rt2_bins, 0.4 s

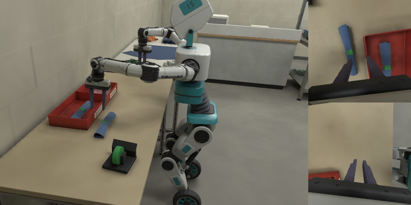R 413 -219 178, 0 0 -100, -97 25 0, 22. L 538 401 111, 4 0 -100, 100 0 4, 55. Base. Camera 41 1673 770, 13 -90 -42, -99 -16 5

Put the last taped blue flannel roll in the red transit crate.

0 128 128 128 128 128 128 211 99 142 107 129 134 128 146 128 128 128
